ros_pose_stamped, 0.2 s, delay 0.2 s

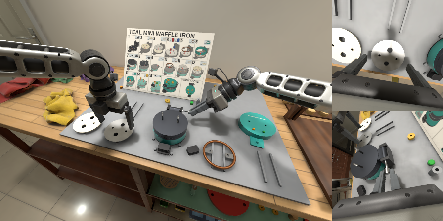R 499 -98 65, 0 74 -68, 94 -24 -26, 14. L 439 185 63, 0 0 -100, -26 -97 0, 110. Base. Head 1 42. Camera 124 2 406, 74 1 -67, 2 -100 0
right_pose: {position: {x: 0.4990, y: -0.0976, z: 0.0650}, orientation: {x: -0.752, y: -0.522, z: -0.229, w: 0.331}}
right_gripper: {position: 0.0145}
left_pose: {position: {x: 0.4391, y: 0.1855, z: 0.0634}, orientation: {x: 0.992, y: -0.130, z: 0.000, w: 0.000}}
left_gripper: {position: 0.1096}
base: {forward: 0.0000, left: 0.0000, turn_left: 0.000}
head: {pan: 0.018, tilt: 0.733}

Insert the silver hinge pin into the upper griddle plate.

right_pose: {position: {x: 0.5015, y: -0.0885, z: 0.0650}, orientation: {x: -0.752, y: -0.522, z: -0.229, w: 0.330}}
right_gripper: {position: 0.0083}
